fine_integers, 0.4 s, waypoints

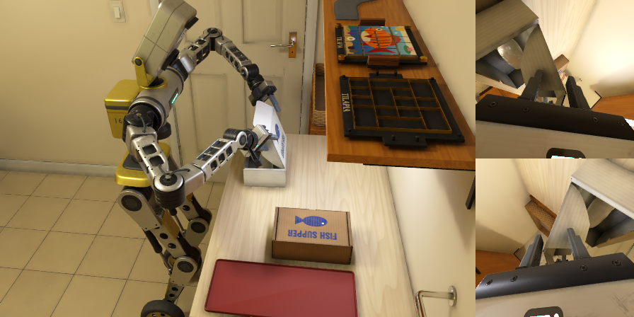R 465 -63 195, 47 72 -51, -62 -14 -77, 45. L 457 153 194, 52 -68 -52, 63 -10 77, 44. Base. Camera 588 -1382 1060, -15 80 -57, 99 15 -4
46514,-6304,19469,-18334,10424,-747,4486,45730,15337,19393,17978,11162,1201,4406,0,0,0

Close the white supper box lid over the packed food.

42644,-6349,16599,-18088,9656,-1653,4450,41843,15113,16525,17705,10367,2161,4383,-4,2,1
